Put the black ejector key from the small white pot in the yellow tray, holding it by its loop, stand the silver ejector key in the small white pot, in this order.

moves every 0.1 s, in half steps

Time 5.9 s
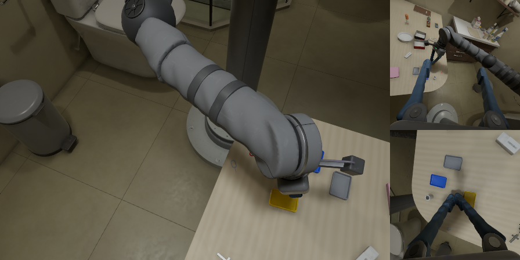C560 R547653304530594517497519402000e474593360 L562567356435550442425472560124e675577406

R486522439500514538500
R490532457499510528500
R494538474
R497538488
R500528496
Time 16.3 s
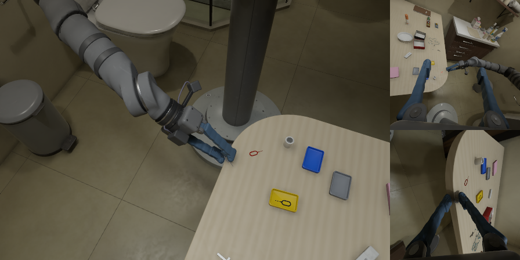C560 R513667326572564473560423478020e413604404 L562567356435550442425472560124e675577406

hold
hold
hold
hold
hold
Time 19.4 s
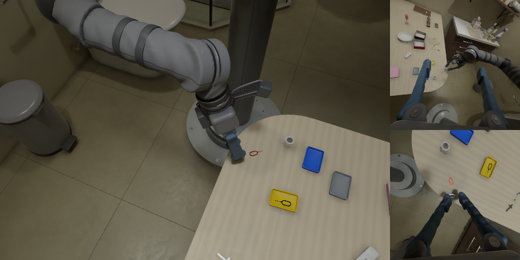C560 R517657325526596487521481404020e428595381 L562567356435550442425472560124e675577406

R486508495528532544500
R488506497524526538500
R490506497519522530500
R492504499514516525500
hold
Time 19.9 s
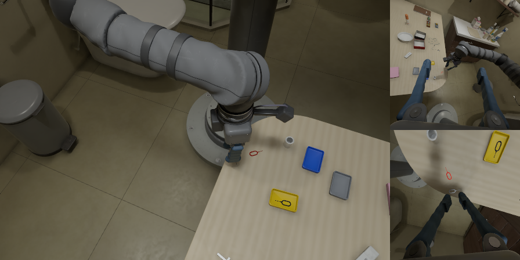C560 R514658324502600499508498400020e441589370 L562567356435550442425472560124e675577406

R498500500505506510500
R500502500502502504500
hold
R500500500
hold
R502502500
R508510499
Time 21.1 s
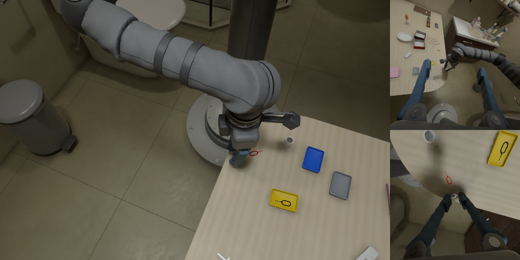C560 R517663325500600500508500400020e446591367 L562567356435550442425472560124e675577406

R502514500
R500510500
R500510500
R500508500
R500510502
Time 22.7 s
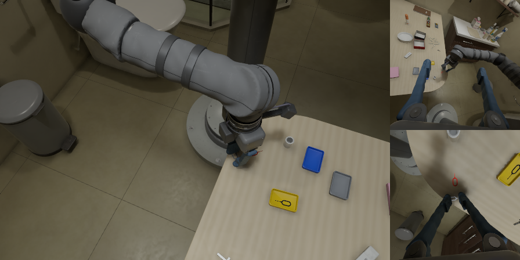C560 R518666325500600500542500409019e446589367 L562567356435550442425472560124e675577406

R494518503500450500500
R494518503500460500500
R492512503500474500500
R490508505
R489508507
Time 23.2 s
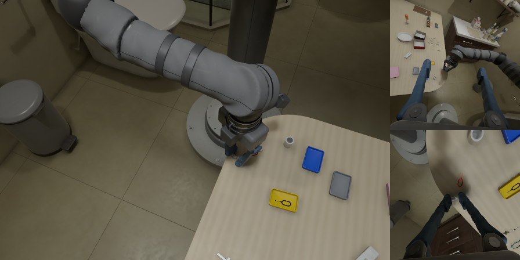C560 R517666325500600500563499422019e446588367 L562567356435550442425472560124e675577406

R487508509
R491508509
hold
hold
hold
R495508507
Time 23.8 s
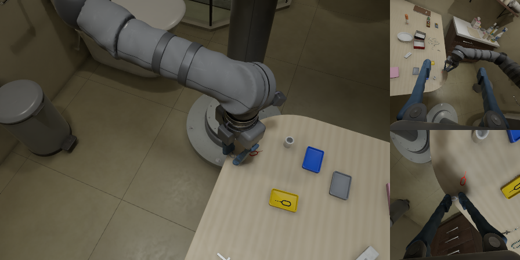C560 R516666326500600499564499423019e444588367 L562567356435550442425472560124e675577406

R493508507
R491508509
R491506507
R491500507
R493494507500498500500
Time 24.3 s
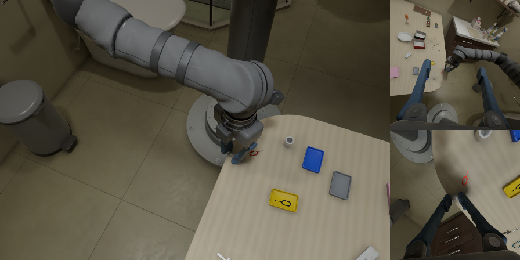C560 R515666327500600499564500423020e443588368 L562567356435550442425472560124e675577406

R495492507495494494500
R495494509491490485500
R493498513481482474500
R490502519477476464500
R492502517470472457500
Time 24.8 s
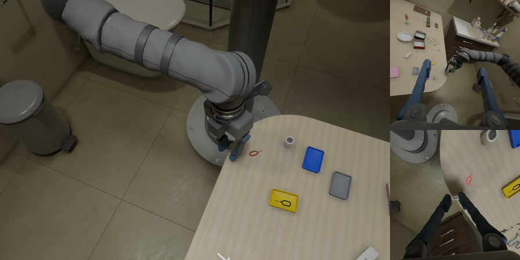C560 R514665329511599492569487429020e434589374 L562567356435550442425472560124e675577406

R493504515468470453500
R497506508465468449500
R500506502463466449500
R502506498463468449500
R503506494465468451500
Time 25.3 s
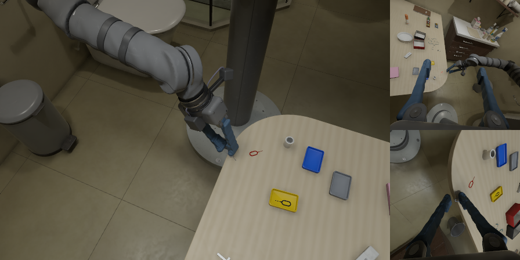C560 R513666330544587478572451451020e417595392 L562567356435550442425472560124e675577406

R505506491468472455500
R505504489470476459500
R505502491475482466500
R501502492482486476500
R501500494489492485500
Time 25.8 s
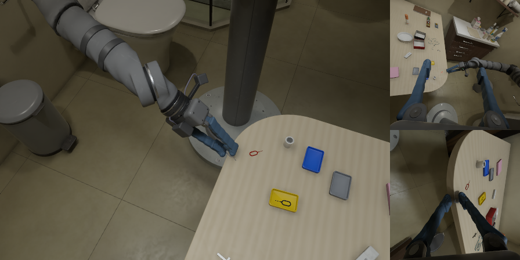C560 R514667329568568473562426473020e411598401 L562567356435550442425472560124e675577406

hold
hold
hold
R500502500
hold
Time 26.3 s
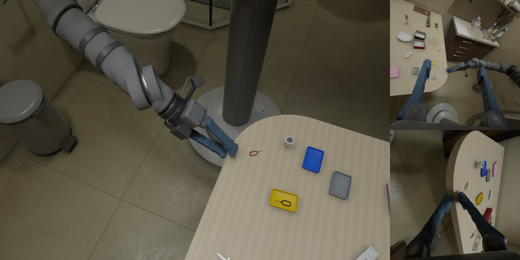C560 R514667329571565472560424477020e411599402 L562567356435550442425472560124e675577406

R500502500500500498480
R500502500
R500504500
hold
hold
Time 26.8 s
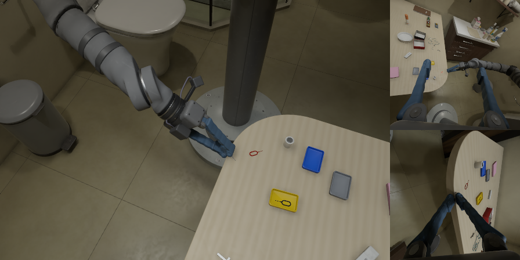C560 R514667329572564472560423477004e411599402 L562567356435550442425472560124e675577406

hold
hold
R504476500
R510450497
R527432491506504499500
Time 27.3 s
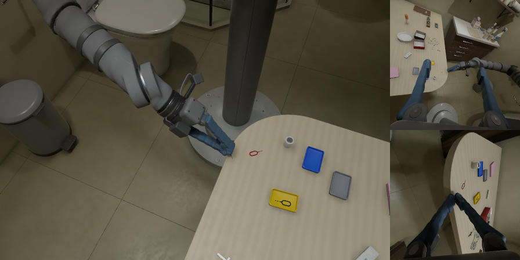C560 R515663329572564472559423477000e411598403 L562567356435550442425472560124e675577406

R545438486510510499500
R547454488522522496500
R544470496531532491500
R539482504541542488500
R537486509547548488500
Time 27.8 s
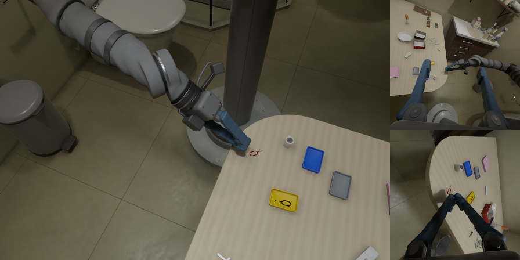C560 R523656327570566471550427454000e413597398 L562567356435550442425472560124e675577406

R537486511551552487500
R539486510551554487500
R537486511551556485500
R539488510551558483500
R537488511549558483500
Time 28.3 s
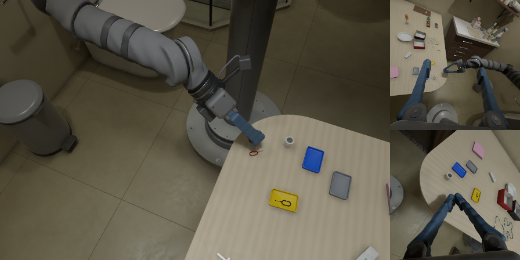C560 R530653330565570470520446418000e418601395 L562567356435550442425472560124e675577406

R539488510549558483500
R539486510549558485500
R539488510549558485500
R537490511547558484500
R537496513545558484500
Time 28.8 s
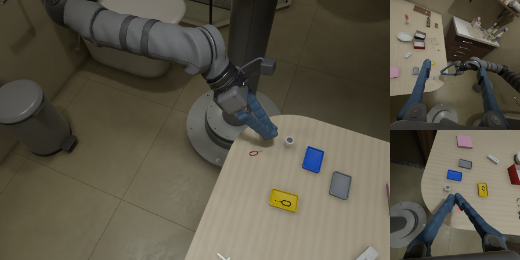C560 R538651332561573469481475405000e424608392 L562567356435550442425472560124e675577406

R535498511541554486500
R531502509537548487500
R525504506529540489500
R519504506521530492500
R512502505514520495500
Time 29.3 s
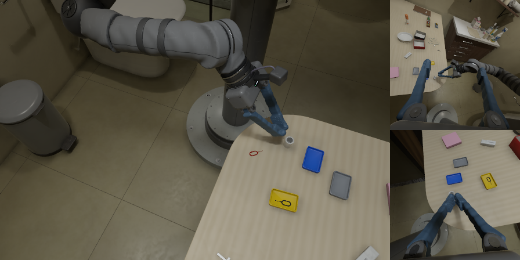C560 R543651333558575468453498412000e431614391 L562567356435550442425472560124e675577406

hold
hold
R502500500
hold
hold
R522502496
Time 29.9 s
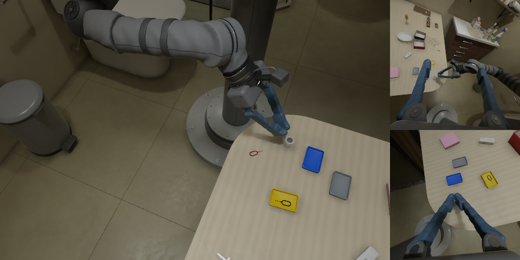C560 R544651333557575467451500413000e432615391 L562567356435550442425472560124e675577406

R541504492
R549510489
R543516490
R526518494
R514520499
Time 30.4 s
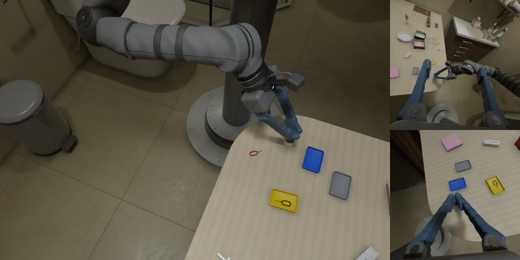C560 R551654332557575468451500413000e439617388 L562567356435550442425472560124e675577406

R504518500
R502518500
R500518500
R500516500
R500512500
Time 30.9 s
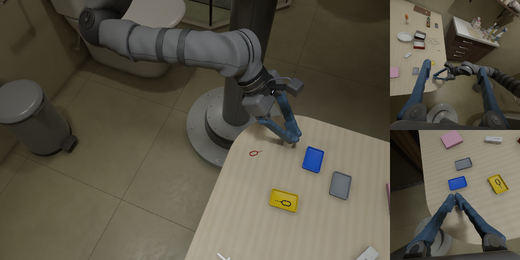C560 R552657332557575467451500413000e439619389 L562567356435550442425472560124e675577406

hold
hold
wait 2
R500500500500500500522
hold
hold
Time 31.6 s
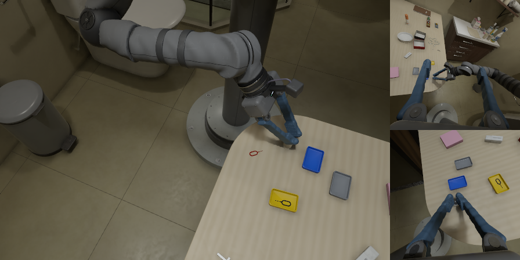C560 R552658332557575467451500413018e439619389 L562567356435550442425472560124e675577406

hold
hold
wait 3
R498472500
R494442505
R469416517
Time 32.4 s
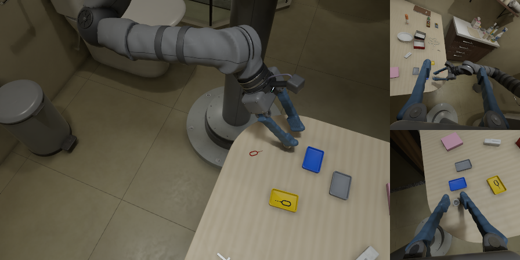C560 R551653332557575467451500413028e439618388 L562567356435550442425472560124e675577406

R443410531
R420418544
R414428550
R418440548
R430452543
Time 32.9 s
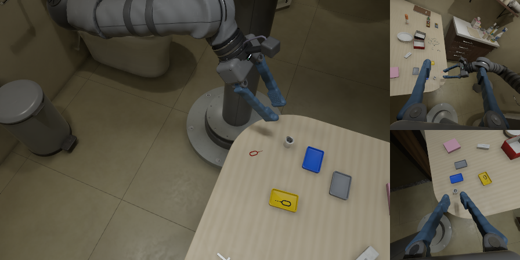C560 R537638340557575467450499413028e425608392 L562567356435550442425472560124e675577406

R450470529
R473484517
hold
hold
hold
hold
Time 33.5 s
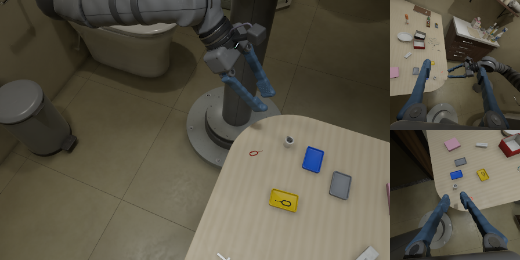C560 R532635343557575467451500413028e419604395 L562567356435550442425472560124e675577406

hold
hold
R498500498
hold
hold
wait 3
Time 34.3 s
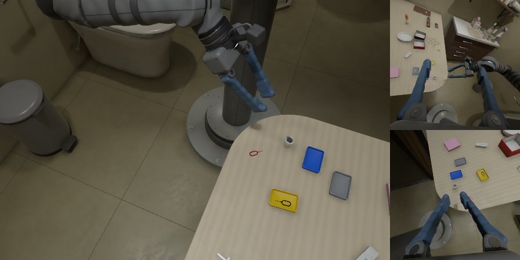C560 R532635343557575467451500413028e419604395 L562567356435550442425472560124e675577406

hold
hold
hold
hold
hold
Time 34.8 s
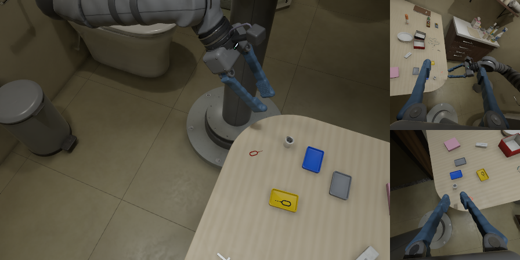C560 R532635343557575467451500413028e419604395 L562567356435550442425472560124e675577406

done
